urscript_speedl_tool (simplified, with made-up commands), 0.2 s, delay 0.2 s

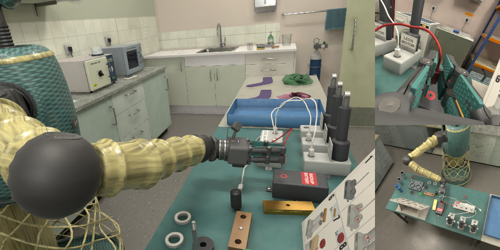R 230 386 701, 99 12 -7, -7 -1 -100, 13. Camera 519, -3 36 93, 100 9 0

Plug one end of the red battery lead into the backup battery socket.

speedl(in_tool([0.002, -0.001, 0.001, 0.00, 0.00, 0.00]), a=5)
rq_move(255)
